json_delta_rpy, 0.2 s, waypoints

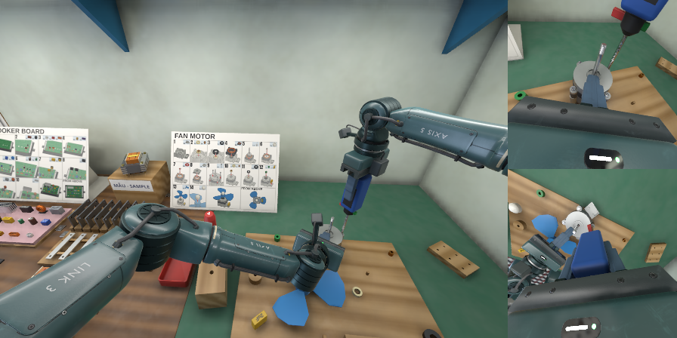R 566 -238 237, 0 -1 -100, 58 -82 0, 42. L 531 -178 98, 78 -45 -44, -50 -86 -1, 0. Base. Camera 113 6 587, 84 4 -54, 5 -100 0

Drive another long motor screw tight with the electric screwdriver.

{"right": {"position": {"x": 2.3, "y": -2.0, "z": -9.0}, "rotation": {"roll": 0.1, "pitch": 0.1, "yaw": -1.0}, "grip": 0.29}, "left": {"position": {"x": -0.8, "y": 3.0, "z": -25.3}, "rotation": {"roll": 1.8, "pitch": 3.2, "yaw": 0.2}}}
